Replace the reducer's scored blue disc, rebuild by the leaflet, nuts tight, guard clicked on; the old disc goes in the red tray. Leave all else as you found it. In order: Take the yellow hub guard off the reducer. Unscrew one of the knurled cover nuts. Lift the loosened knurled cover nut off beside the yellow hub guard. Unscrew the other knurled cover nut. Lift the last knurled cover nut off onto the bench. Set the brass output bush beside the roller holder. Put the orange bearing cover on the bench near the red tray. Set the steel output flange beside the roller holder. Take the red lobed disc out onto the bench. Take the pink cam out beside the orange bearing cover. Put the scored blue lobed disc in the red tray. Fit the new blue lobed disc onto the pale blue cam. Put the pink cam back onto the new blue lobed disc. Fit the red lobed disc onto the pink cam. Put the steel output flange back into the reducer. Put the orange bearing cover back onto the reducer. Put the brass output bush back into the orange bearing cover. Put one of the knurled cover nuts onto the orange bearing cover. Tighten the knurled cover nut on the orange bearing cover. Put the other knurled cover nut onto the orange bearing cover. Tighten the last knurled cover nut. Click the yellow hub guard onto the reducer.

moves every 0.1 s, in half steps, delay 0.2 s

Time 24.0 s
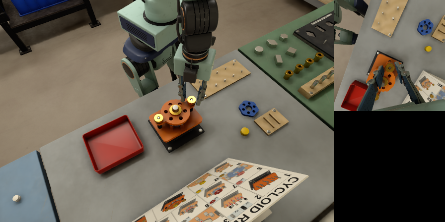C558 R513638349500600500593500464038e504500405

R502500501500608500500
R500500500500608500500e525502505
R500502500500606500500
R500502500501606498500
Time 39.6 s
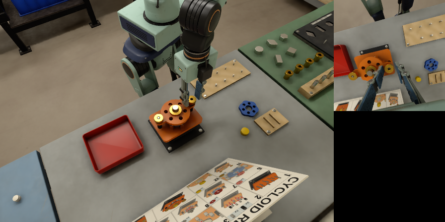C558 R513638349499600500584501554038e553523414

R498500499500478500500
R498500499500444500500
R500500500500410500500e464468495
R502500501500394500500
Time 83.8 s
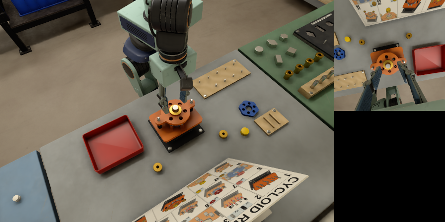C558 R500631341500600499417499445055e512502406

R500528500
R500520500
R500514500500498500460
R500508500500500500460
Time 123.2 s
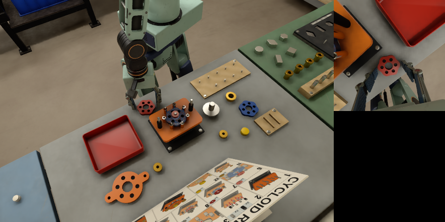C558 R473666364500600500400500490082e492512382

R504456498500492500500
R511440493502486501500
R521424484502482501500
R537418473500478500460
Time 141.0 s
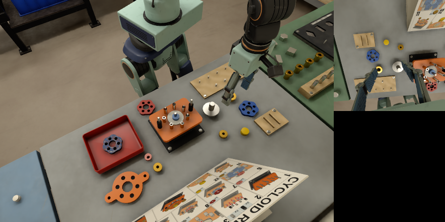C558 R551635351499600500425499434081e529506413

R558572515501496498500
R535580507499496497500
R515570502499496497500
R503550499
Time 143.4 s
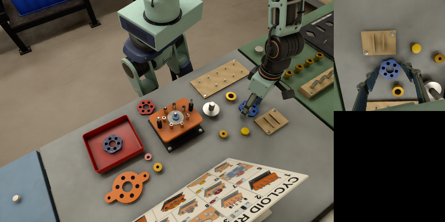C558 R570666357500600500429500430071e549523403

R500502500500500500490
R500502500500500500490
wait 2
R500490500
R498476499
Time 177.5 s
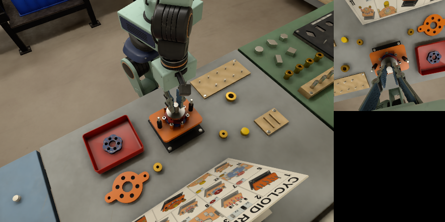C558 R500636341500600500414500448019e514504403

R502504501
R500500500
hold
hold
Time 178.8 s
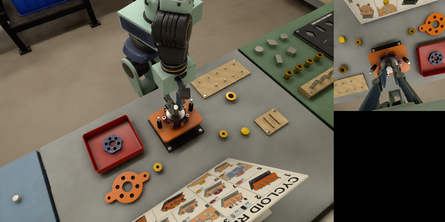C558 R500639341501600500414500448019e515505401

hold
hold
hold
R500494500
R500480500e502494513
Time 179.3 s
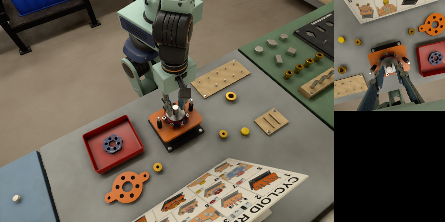C558 R500639341500600499414499448034e515505401

R500468500
R502464501501502498500
R496464495503508499500
R487464483502516501500
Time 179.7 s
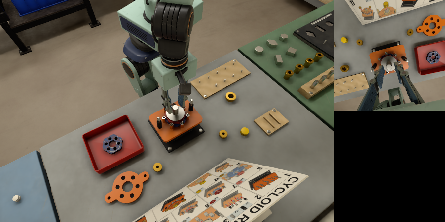C558 R500634341500600499414500448034e515504403

R476478465500522500540
R460506445500524500540
R448528430500526500540
R445536424500528500540
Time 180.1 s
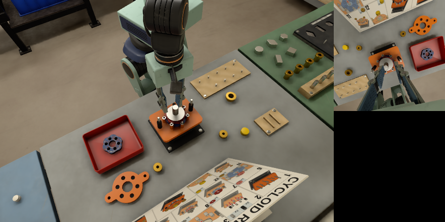C558 R496628336500600500408500460038e514503404

R442538420498528499540
R440540419497528501539e498562416
R440540419497528501500
R441538418497528501500
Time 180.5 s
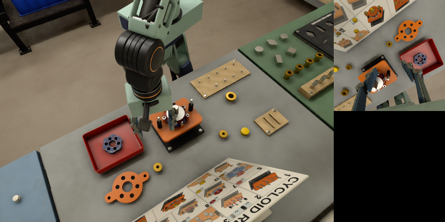C558 R482638317500600501401500483094e515517381

R440538419497528501500
R440540419497528501500
R445544424497528501500
R455552434497528501500
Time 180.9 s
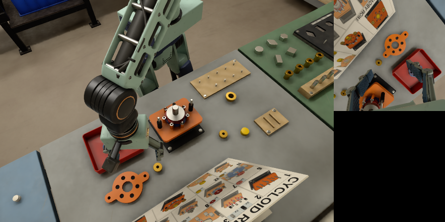C558 R471646301500600501400500502109e512529368

R469554454497522501500
R484546477497516501500
R495534493497510501500e502524489
R501524498e506514494
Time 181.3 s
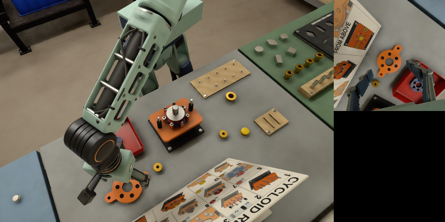C558 R462657289500600501402500521109e504545356

R501516498e504508498
hold
hold
hold
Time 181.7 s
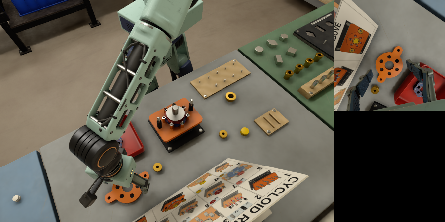C558 R462662288500600500403500524109e504549354

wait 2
R500508500
R500516500
R500522500
R500522500
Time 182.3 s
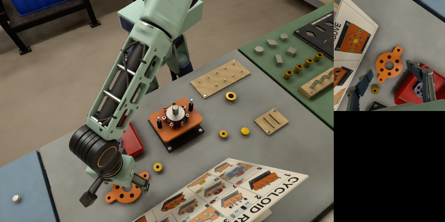C558 R462662288500600500403500524108e504550354

R500520500
R500512500498500499460
R502506501498500499460
R502502501500500500460
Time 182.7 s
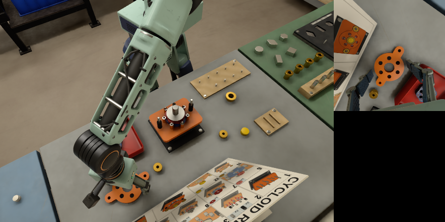C558 R462667289500600500403500524109e503552352

R500502500500500500460
R500500500500500500490
R500502500500500500490
R500502500500500500490
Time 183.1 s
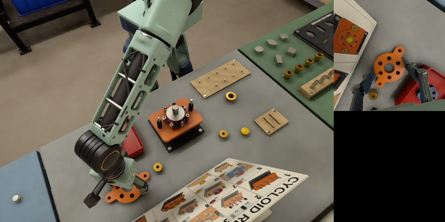C558 R462668289500600500403500524094e503552352

hold
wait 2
R500490500
R502474501
R504446505
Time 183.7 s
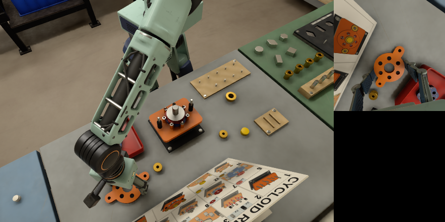C558 R462668289500600500403500524094e503552352

R509426512
R517416526
R527416541e535434543
R540430555
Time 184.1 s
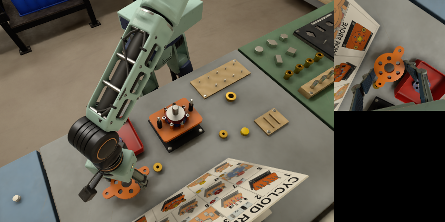C558 R463655291500600499403500524094e505545356

R550444566
R553456572
R557462577503500499500
R557468577
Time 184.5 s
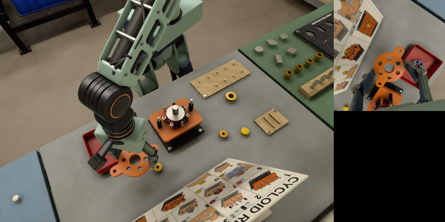C558 R473641303500600499403500524094e513529368

R559468578e531450574
R556468579e526454575
R556468579e516454581
R555470576503500499500e508456581
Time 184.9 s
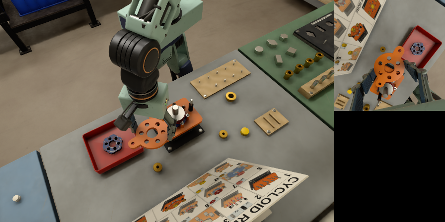C558 R485633320500600499403500524094e520516384

R553474572
R544492560
R532510544
R519524523
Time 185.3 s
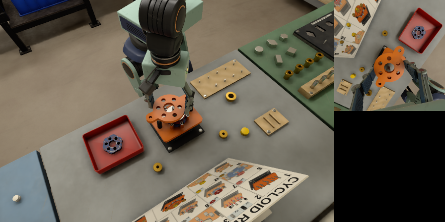C558 R497627337500600499403500524094e521506403

R508530509
R501528503
R498518499
R500508500
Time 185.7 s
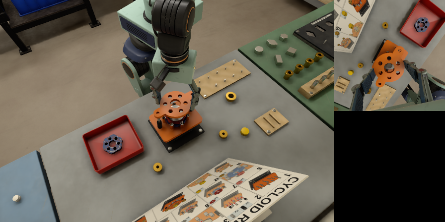C558 R500633341500600500403500524094e522505405

hold
hold
hold
hold
R500506500
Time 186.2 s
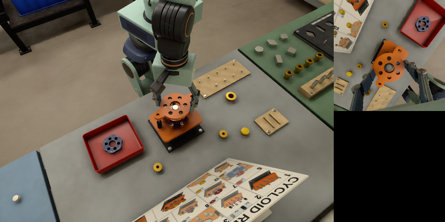C558 R500635341500600500403500524094e523506404

R502512501
R502512501
R502510501
hold
hold
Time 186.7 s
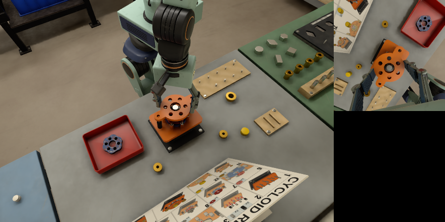C558 R500637341500600500403500524094e523507403

hold
hold
R500508500
R500516500
R500520500
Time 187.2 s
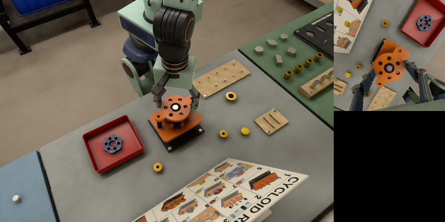C558 R501637342500600500403500524094e524507402

R500520500
R500518500
R500512500
R500504500
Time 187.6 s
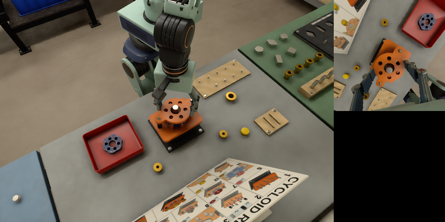C558 R501642342500600500403500524094e525509399

hold
hold
R500504500500500500514
hold
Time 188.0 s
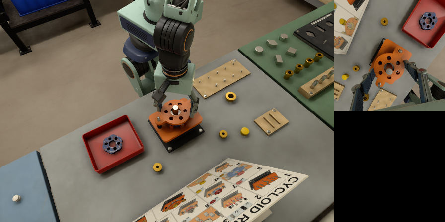C558 R501643341500600500403500524094e525510398

hold
hold
hold
hold
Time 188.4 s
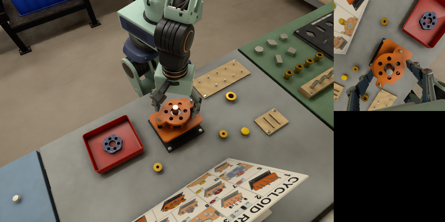C558 R501644342500600500403500524108e525510398

R500492500
R500480500
R500470500
R500466500500498500500
R505458503500492500500e495484532
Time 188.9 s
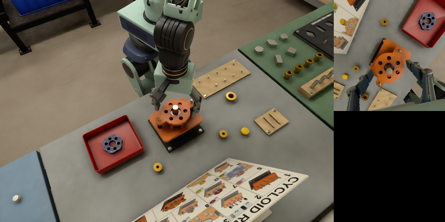C558 R501642342500600500403500524108e524509399

R512448507500484500500e488478544
R531452518500478500500
R552474530502472501500
R572498539502470501460
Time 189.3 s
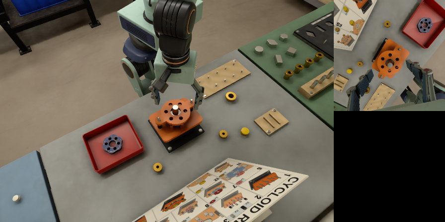C558 R502632342500600499402500517108e522505407

R585516545500472500460
R589526547500474500460
R589528549500474500460
R590528548501474498466
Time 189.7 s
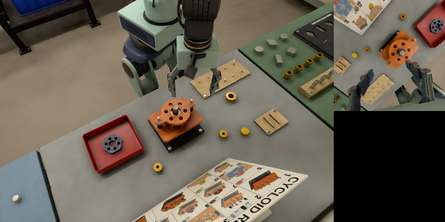C558 R516630350500600499400500496100e520501416

R590528548501474498500e531510518
R587530546501474498500
R584534546501472498500
R574546540501472498500
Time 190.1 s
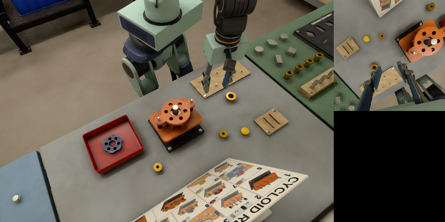C558 R536637361499600500403499476054e526502421

R556564528500470500500
R534566517500476500500
R514554508499484497500
R502536501499492497500
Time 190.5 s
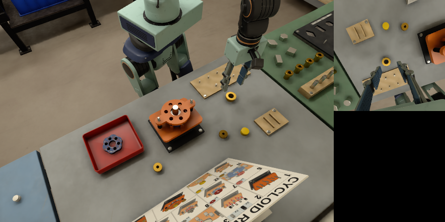C558 R552647370499600500411499455054e536507421

R498524499
R501514498501500498500
hold
hold
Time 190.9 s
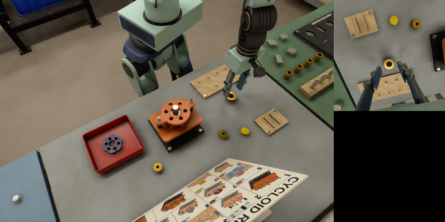C558 R554656371499600500414499449054e540512416

hold
hold
hold
R499508502
R499516502
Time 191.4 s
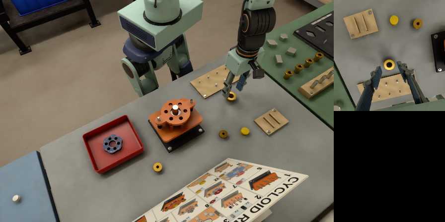C558 R554657371500600500414500449054e540512415

R500522500
R501524498
R500520500
R500512500500498500460
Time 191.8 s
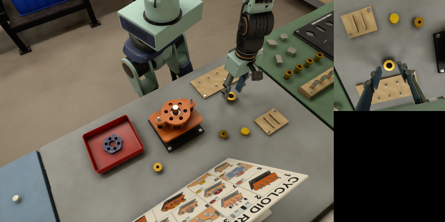C558 R554660371500600500414500449054e542513413

R500506500500500500460
R500502500500500500460
R500502500500500500460
R500500500500500500490
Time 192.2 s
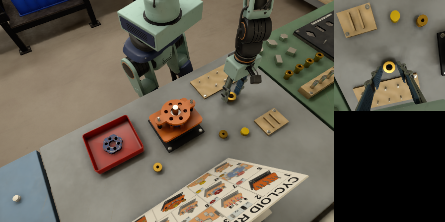C558 R554663371500600500414500448045e543515411

R500500500500500500490
R500500500500500500490
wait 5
R500488500
R498470499
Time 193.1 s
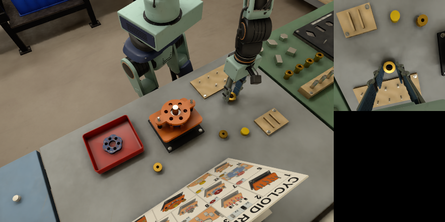C558 R554663371500600500414500448038e543515411

R491442495e473470538
R482420492e459460548
R465412484
R448416474
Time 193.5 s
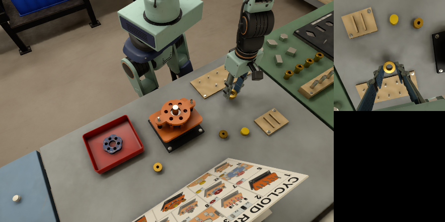C558 R553656370500600500414500448038e540511415

R433430464
R421442457
R414454453
R409458450
